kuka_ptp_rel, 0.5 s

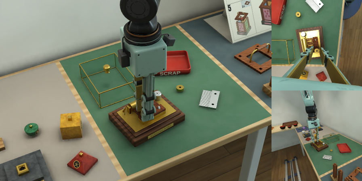R joints 36 43 113 -1 23 150, 600 -419 83, 0 0 -100, 10 99 0, 32. Torso joints 164. Camera 942 328 862, -30 -69 -66, -91 42 -4

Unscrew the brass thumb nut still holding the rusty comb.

GRIP(0.3)
